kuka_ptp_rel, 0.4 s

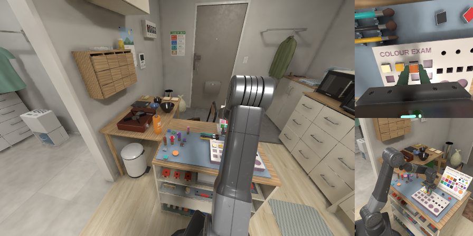R joints -20 39 81 0 60 -4, 572 117 75, 0 0 -100, 41 -91 0, 25. Torso joints 335. Base. Camera -95 53 639, 69 50 -52, 58 -81 0

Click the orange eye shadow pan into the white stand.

PTP_REL {A1 0.03, A2 0.78, A3 0.65, A4 -0.02, A5 -1.36, A6 -0.53}
GRIP(0.0)
